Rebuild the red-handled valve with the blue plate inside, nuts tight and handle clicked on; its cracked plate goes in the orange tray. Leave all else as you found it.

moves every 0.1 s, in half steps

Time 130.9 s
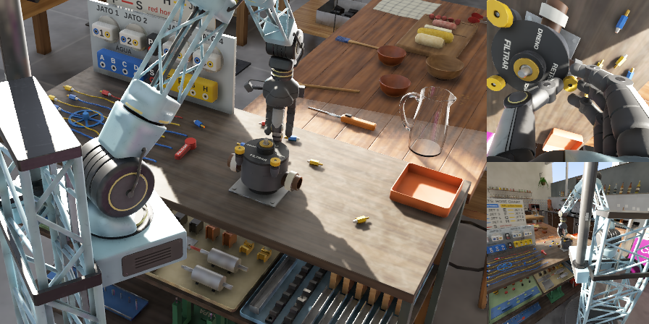C534 R534759677500600500505500600022t500481675i530512675m500526679r470511675e499613597

R503500503501396501500t500509497m500487497r500502501e548516469
R503500503499398501500t500508497i500502501m500488497
R501498504500398500500i500502501r500502501
R501500504500398500500t500507498i500502501m500489497
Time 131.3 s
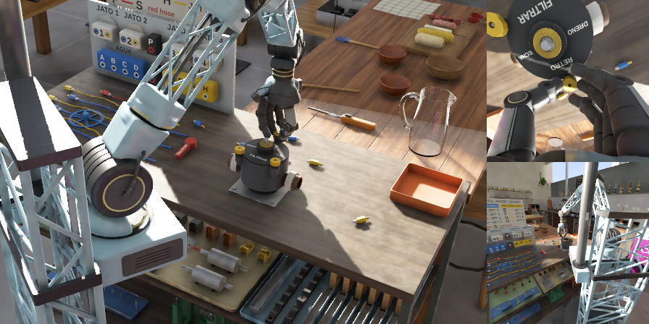C534 R535759677500600500438501579022t500480675i530513676m500525679r470513676e508616592

R501500504501398501500t500507497r500502500
R501500504499398501500i500502500m500491497r500502500
R500500503499406501500t500506497
R500500503500422500500t500504498i500501500m500494498
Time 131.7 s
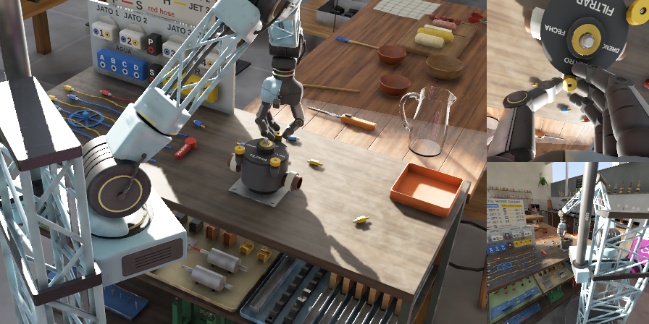C534 R535758678500600499402500520023t500479675i530515676m500525679r470515676e516620587

R500500503501452501500t500501500i500499500m500499500r500499500
R499500501500478500500t500500501i500499500m500501500r500499500
Rt500499500i500500501r500501500
Rt500499500i500501500m500501500
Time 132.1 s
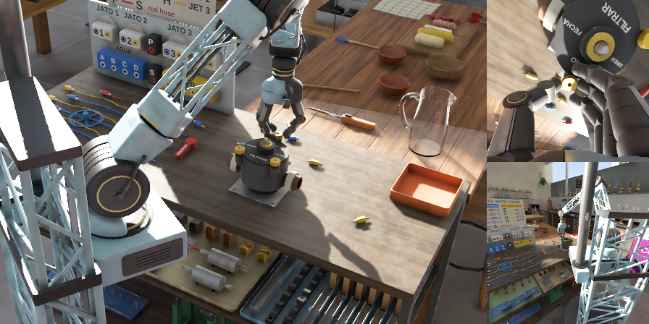C534 R535758678500600500400500497025t500478676i530515677m500526679r470514676e518622585

Rt500499500i500502500m500501500r500502500
Rt500496500i500504500m500504500r500504500
Rt500492500i500510501m500506500r500510501
Rt500490500i500512501m500506499r500512501
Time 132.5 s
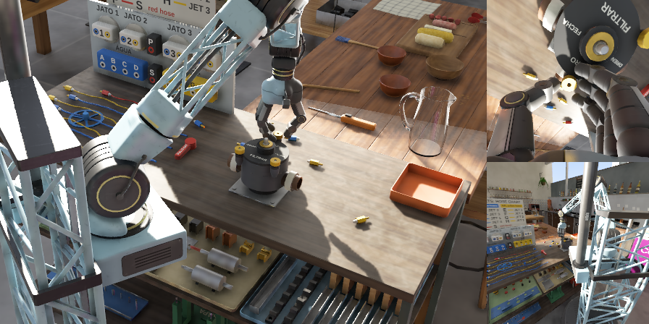C534 R535759678500600500400500498035t500473676i530521677m500531679r470521677e518622586

Rt500493500i500510501m500503499r500510501
R501494499500514500500m500500499r500506501
R501482499500542500500t500499500m500498500
R499474499500570500500i500502500
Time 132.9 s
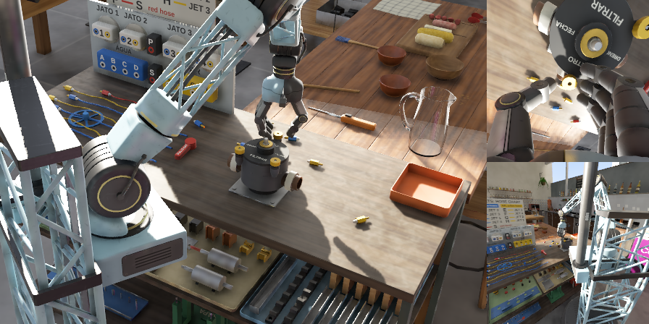C534 R535756678500600500401500516040t500468676i530529678m500531678r470529678e517620586

R499476499501592499500r500501500
R499484499501602499500
R499492499500604500500e460480519
R497498497500604500500e464484521
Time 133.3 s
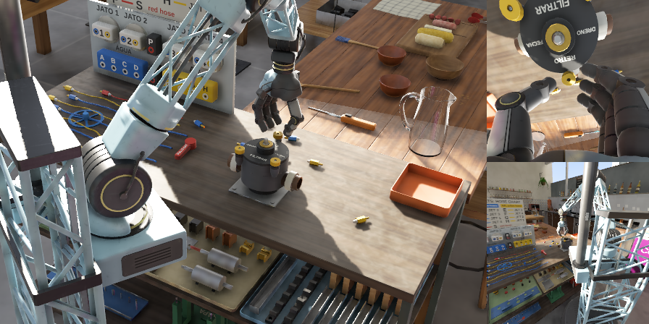C534 R534754678500600500436500576040t500468676i530530678m500531678r470530678e507615589

R497500497500602500500
R497498500500600500500
R497498500500600500500
R497500500500600500500
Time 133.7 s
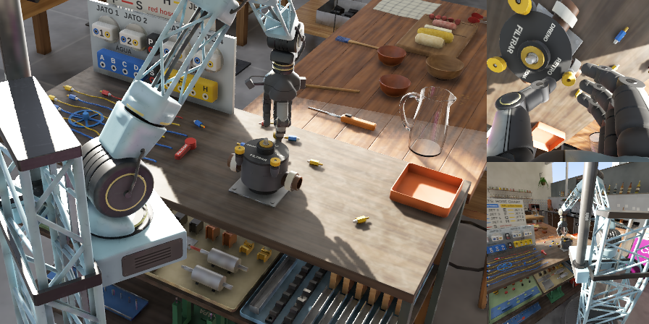C534 R534754677500600500502500600040t500468676i530530678m500531678r470530678e500612594

R497500500500600500500
R499500501500600500500
R499500501499600499500
R499500501499600499500
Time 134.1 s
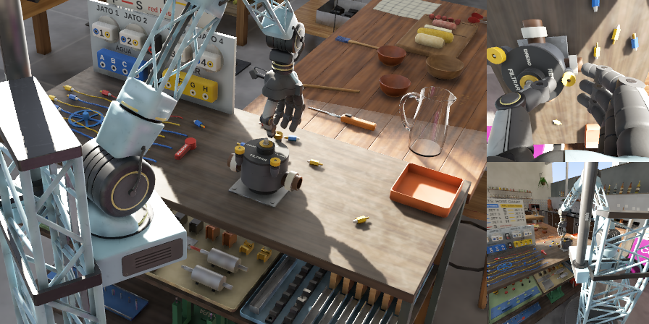C534 R534754678500600500566500575040t500468676i530530678m500530678r470530678e493610599

R497498503501600499500
R499498501501600499500
R500500500500600500500
R499500501500600500500
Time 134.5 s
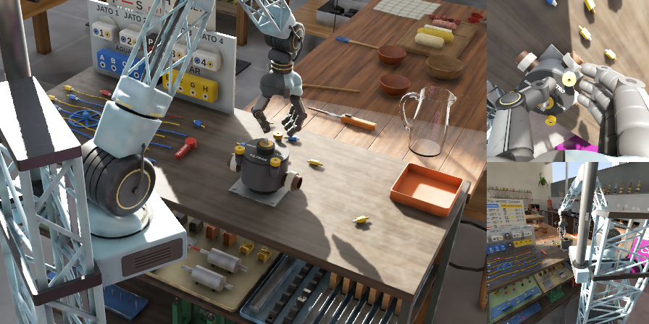C534 R533754678500600500599500513040t500468676i530530678m500530678r470530678e486609604

R500500503500600500500
R500500503499598499500
R501500501499598499500
R501500501500590500500
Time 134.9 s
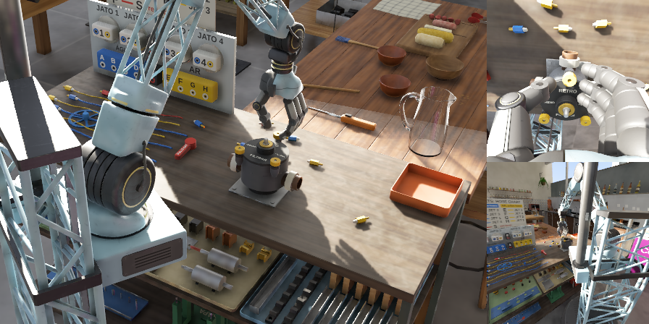C534 R534754679500600500585500447040t500468676i530530678m500530678r470530678e480610609

R500500500501580499500
R500510500500552500500e493504513
R500522500t500501500i500499500m500499500r500499500
R503526500t500505500i500496500m500495500r500496500
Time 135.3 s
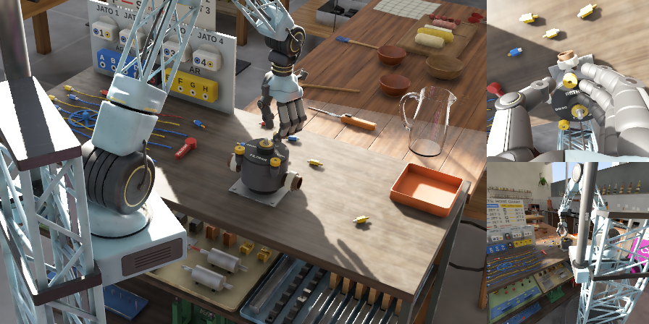C534 R534757679499600500565500424039t500468676i530530678m500530678r470529678e478610612

R501520499t500508500i500492500m500492500r500492500
Rt500511500i500490500m500489500r500490500
R499504499t500503499i500499500m500499500r500499500
Rt500506497i500499499m500496498r500499499
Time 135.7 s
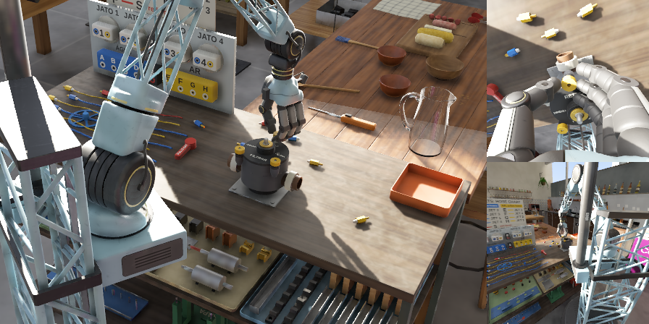C534 R534759678500600500565500424026t500476676i530523678m500525679r470522678e479611613

Rt500511495i500497498m500494497r500497498
Rt500514494i500494497m500491496r500494497
R500500500500486500500t500514495i500492498m500488497r500492498
R499498499500448500500m500487497
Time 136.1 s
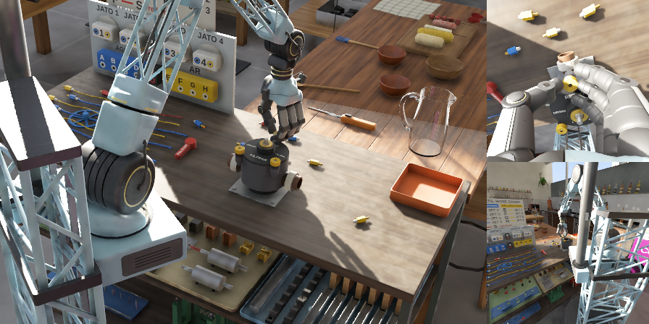C534 R533759679500600500570500429022t500481673i530517675m500526678r470516675e479612613

R500498497500414500500m500486497
R501498496500398500500t500512496i500497500m500484496r500497500
R501500496500398500500
R500500497501398501500i500498500r500498500
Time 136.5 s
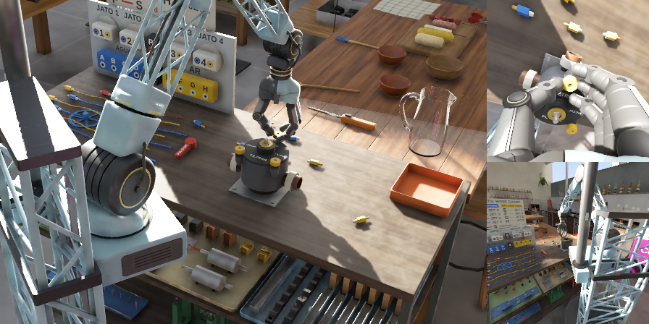C534 R533759678500600500600500490022t500481674i530513675m500526679r470513675e484611609

R501500499501398501500t500514495i500498500m500484496r500498500
R503500497501398501500
R503500500500398500500m500483496
R503500500500398500500t500515495i500499500m500483495r500499500
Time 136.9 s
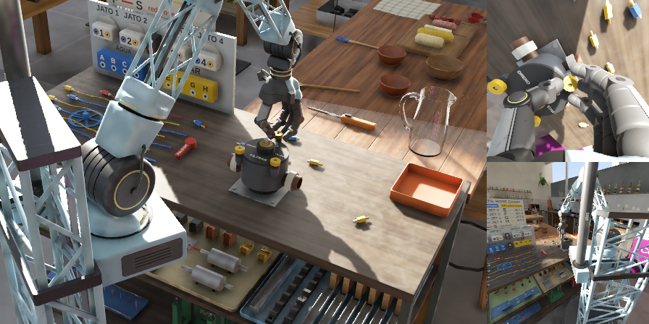C534 R533758677501600500581500558021t500481674i530512675m500526679r470511675e491611603

R503500500499396501500
R503500500500396503500t500513495m500484495e546512469
R504502501500398503500t500511496i500501500m500486496r500501500
R504502501501398501500t500508497i500503501m500487497r500503501
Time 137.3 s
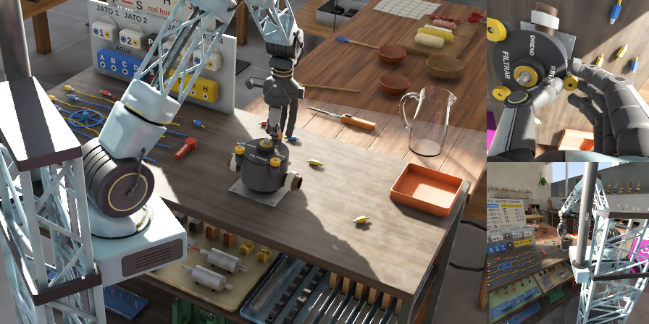C534 R534758677500600500523500597021t500481675i530512675m500526679r470511675e498613598

R503502503500398500500t500507498i500504501m500488497
R503502503500398500500t500507498r500503501
R503502503500398500500
R501502504500398503500t500507497
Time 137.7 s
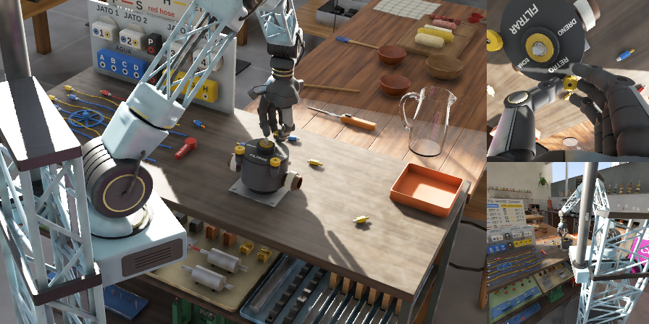C534 R534758677501600500453500588022t500480675i530515676m500525679r470514676e506615593

R501502504499398501500
R501504504500398500500e548524472
R500502503500398500500t500510497i500499500m500488496r500499500
R500502503501404501500t500512496m500487496
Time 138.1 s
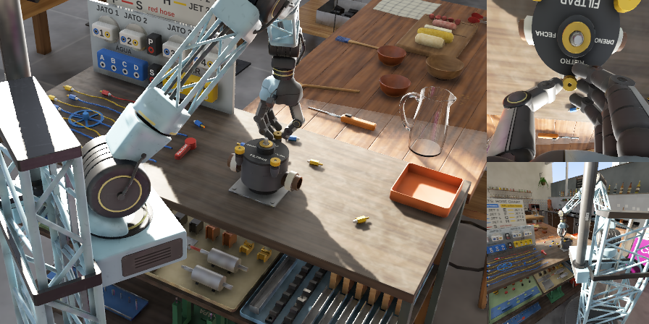C534 R535758678500600500407501536022t500480675i530515676m500525679r470514676e515619587

R500502503500414503500t500510497m500489497
R499502504500442500500t500503499m500495499
R499504501500470500500t500499500i500501500m500499500r500501500
R499502501t500498500i500502500m500500499r500502500
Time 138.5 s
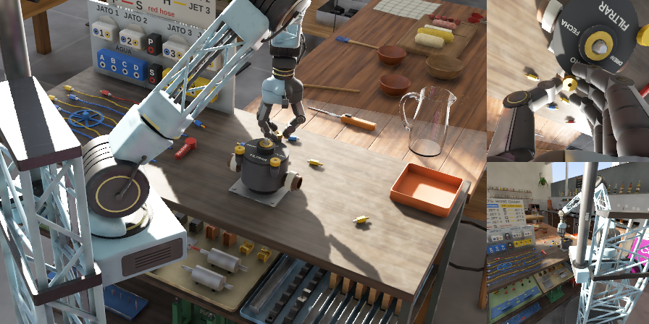C534 R535758678500600500400500500024t500479675i530515676m500526679r470514676e520622584

Rt500498500m500501500
Ri500503500r500503500
Rt500497500i500504500m500502500r500504500
Rt500493500i500508501m500505500r500509501
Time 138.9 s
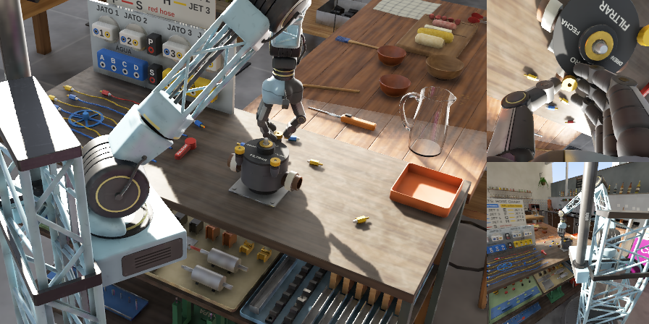C534 R535758678500600500400500501028t500476675i530518676m500528679r470518676e520623584

Rt500490500i500511501m500506499r500512501
Rt500492500i500510501m500503499r500510501
R500496500500512500500t500496500i500507501m500500499r500507501
R499484499500538500500
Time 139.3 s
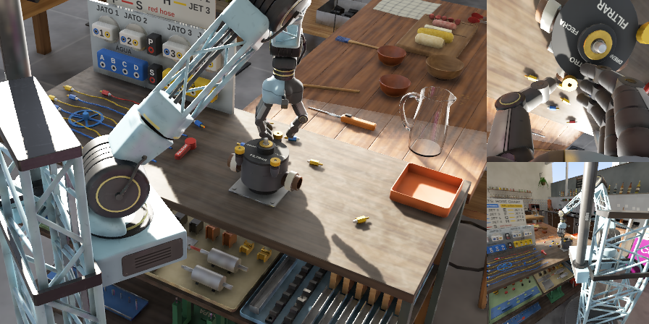C534 R535758678500600500400500507040t500468676i530529677m500531678r470529678e520622584

R499476499500568500500
R496476499500590500500
R499482499500600500500m500499500
R499490499500602500500
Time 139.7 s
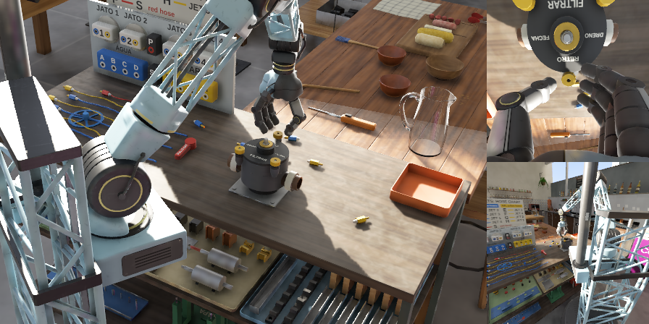C534 R535754678500600500423500564039t500468676i530530678m500531678r470530678e511616587

R499496499500604500500
R497500497500604500500
R496500499500604500500
R497498500499604499500
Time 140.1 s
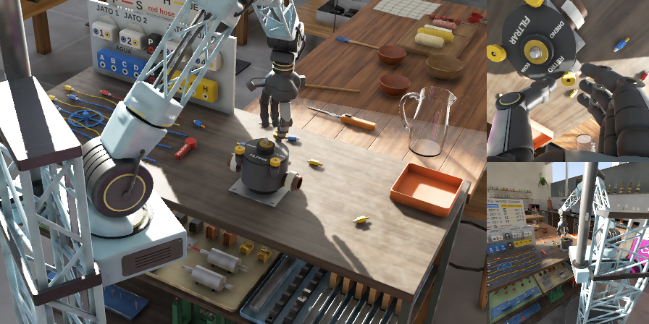C534 R534754677500600500486500599039t500468676i530530678m500530678r470530678e503613592

R497500500499604499500
R499500501500604500500e469492522
R499500501500602500500
R500500500500602500500
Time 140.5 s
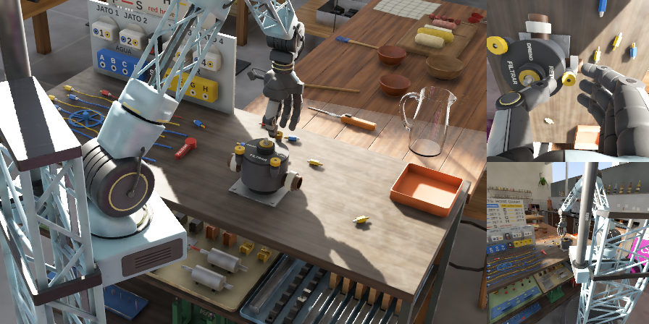C534 R534754678500600500556500583039t500468676i530530678m500530678r470530678e496611597

R497500503500600500500
R497498503500600497500
R499498501500598497500
R499500501500598500500
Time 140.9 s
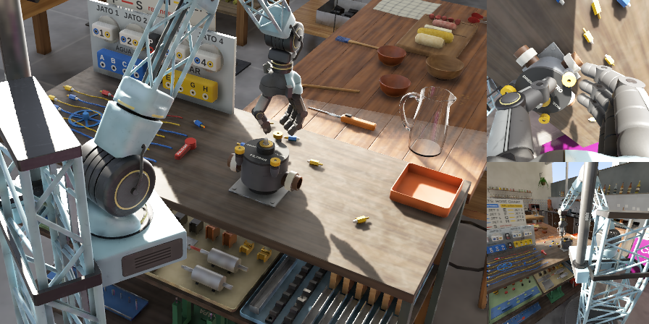C534 R533754678500600500596500527039t500468676i530530678m500530678r470530678e488610602

R500500500500598500500
R503500500500600500500
R500500503499602499500
R501500501499600499500
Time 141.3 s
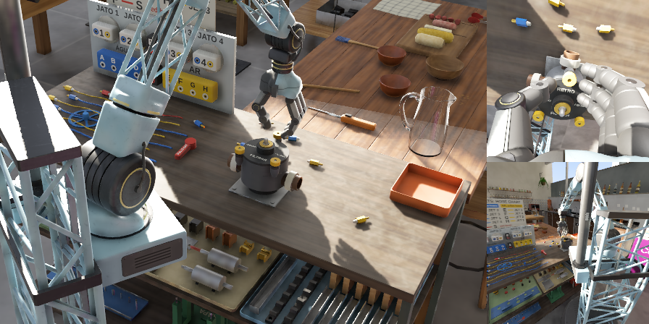C534 R533754678500600500590500457039t500468676i530530678m500530678r470530678e482609607

R501500501499590499500
R500502500501572499500
R500514500501540499500e496504510
R500524500500514500500t500502500i500499500m500498500r500498500
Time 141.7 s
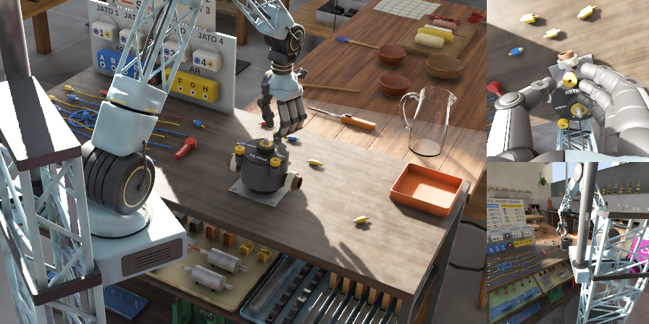C534 R533756679500600500565500424039t500468676i530530678m500530678r470530678e478610611

R501524499t500505500i500495500m500494500r500495500
R500516500t500508500i500492500m500491500r500491500
R499508499t500510500i500490500m500495500r500494500
Rt500504500i500496500m500500499r500495500
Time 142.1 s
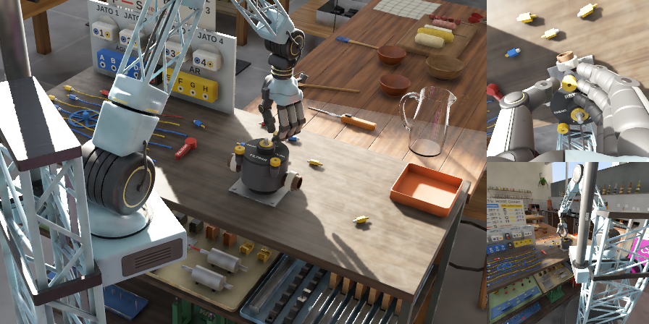C534 R534758678500600500565500424026t500476676i530521678m500526679r470522678e480611612

Rt500504500i500496500m500501499r500496500
Rt500503499i500500499m500495499r500498500
Rt500510496i500496498m500491498r500496498
R500500500500474500500t500516493i500493497m500487497r500493497
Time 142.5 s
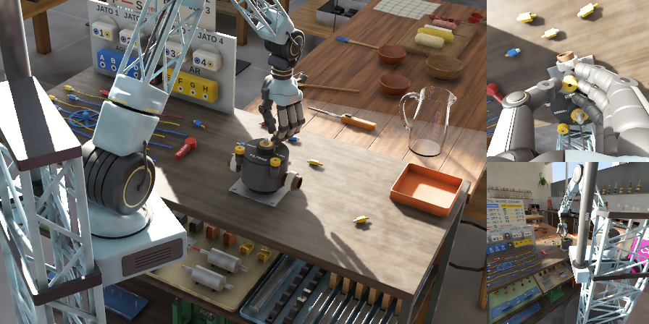C534 R534759679500600500566500425024t500479675i530519676m500526678r470519677e480611612

R499500499500436500500r500493497
R500498497500408500500t500515494i500494499m500486496r500494498
R500498497500398500500m500485496
R500498497501396501500r500498500
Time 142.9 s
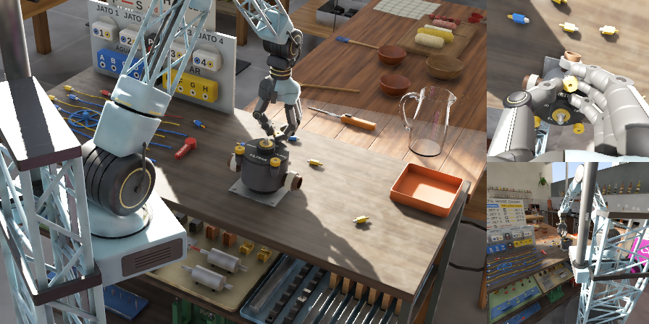C534 R533759678500600499598499478022t500481674i530512675m500526678r470512675e484611609

R503498497501398501500m500484496
R503498497501398501500i500499500r500499500
R504498499500398500500r500499500
R504498499500398500500t500515495m500483496
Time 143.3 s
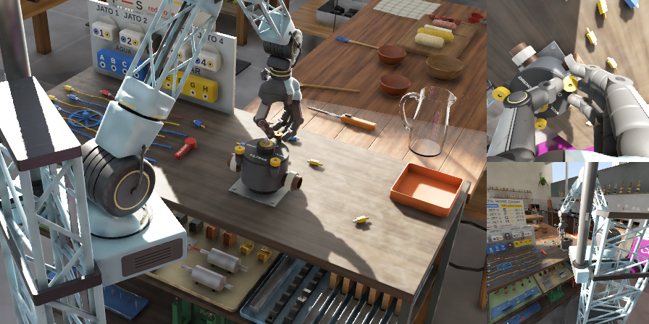C534 R533758677501600500588499548022t500481674i530511675m500526679r470511675e490611603

R503500500500398503500e543508469
R503500500500398503500t500514494m500484495
R504500501500398503500t500512495i500501500m500485495r500501500
R504500501500398500500t500510496i500502501m500487496r500502501
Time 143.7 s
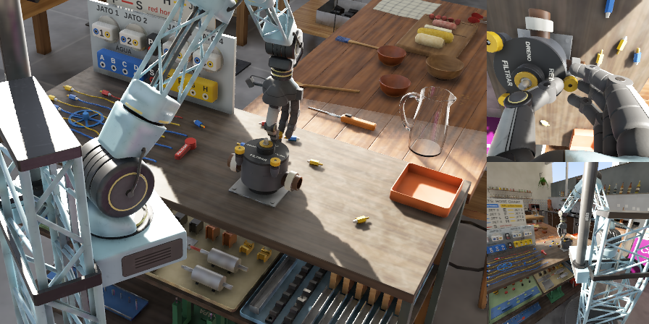C534 R534758677500600500535500594022t500481675i530511675m500526679r470511675e498613598

R504500501500398500500t500509497i500503501
R503500503500396500500t500509497r500502501
R503500503500396503500
R503500503500398503500t500509497m500488497e548520469
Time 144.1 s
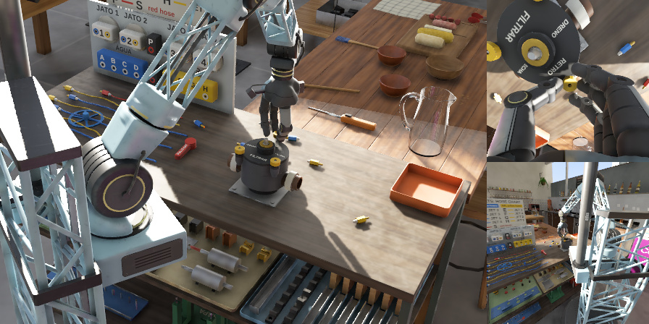C534 R534758677500600500464500593022t500480675i530514676m500525679r470513676e506615593

R501500504500398500500
R501500504500398500500t500509497
R501502504500398500500t500508497r500501501
R501502504499400501500i500501501m500489497
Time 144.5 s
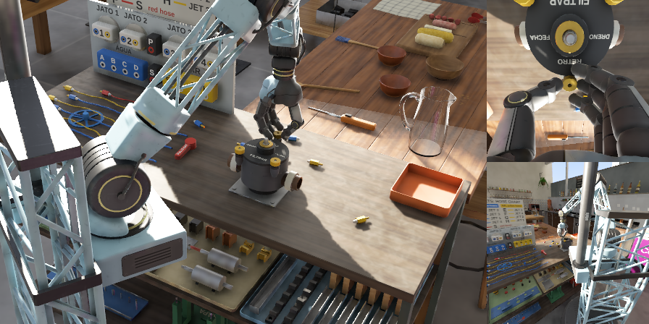C534 R535758678500600500411500546022t500480675i530514676m500525679r470514676e514619587

R500502503499404501500e546530475
R499500504500418500500t500507498r500501500
R500496503501450501500t500506498i500501500
R499488501m500490497r500501500
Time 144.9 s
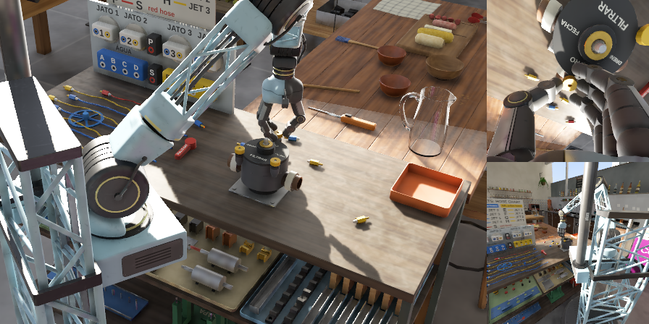C534 R535758678500600500400500500023t500479676i530515677m500525679r470515677e521624583

R499478501
R500474500
R500482500m500489497
hold
